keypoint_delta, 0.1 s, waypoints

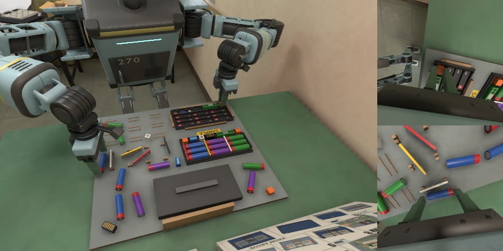R -252 507 355, 0 100 0, 11 0 -99, 75. L 151 507 651, 0 100 1, 25 1 -97, 15. Base. Camera 546, 2 71 71, 100 -3 0

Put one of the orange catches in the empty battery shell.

R501503499 L500502501499501502500501493
